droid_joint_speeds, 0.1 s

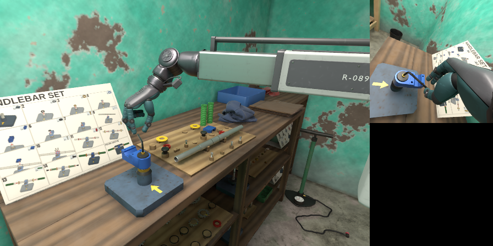R joints -31 90 177 33 -67 -54, 613 457 173, -4 4 -100, 19 98 4, 18, tips 15 31 122, 24 64 123, 6 64 123, -8 31 78, -18 32 70. Torso joints 687. Base. Camera 16 683 433, 78 -52 -36, -55 -84 2

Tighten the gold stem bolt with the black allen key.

[0.00, -0.01, 0.002, -0.03, -0.01, 0.01, 0.81, 0.000, 0.000, 0.000, 0.000, 0.000, 0.000, 0.000, 0.000, 0.000, 0.000, 0.000, 0.000, 0.000, 0.000, 0.000, 0.000, 0.000, 0.000, 0.00]
